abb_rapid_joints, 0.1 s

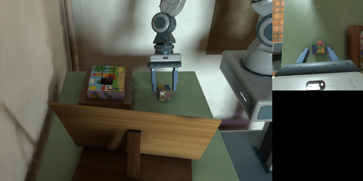R joints 26 33 26 129 30 27 -123, 441 79 31, -1 46 -89, 100 4 1, 62. Torso joints 401. Camera 614 897 612, -7 -81 -58, -100 7 3
MoveAbsJ [26.2,32.6,26.5,128.8,30.4,26.9,-123.5], vmax, fine, tool0;
g_MoveTo 62.1;
Set_torso [400.6];

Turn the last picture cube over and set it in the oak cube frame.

MoveAbsJ [37.6,39.3,33.3,127.6,35.6,31.2,-134.2], vmax, fine, tool0;
